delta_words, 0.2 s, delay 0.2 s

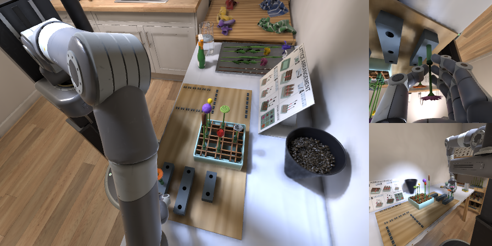R -192 704 180, -21 76 62, -98 -10 -20, 3, tips 0 -15 176, 30 9 178, 0 10 179, -30 8 178. Base. Camera 835, -8 80 59, 100 10 0

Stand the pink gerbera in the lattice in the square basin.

R up 38 close 3t500506498i500499499m500495498r500498499 B500500500
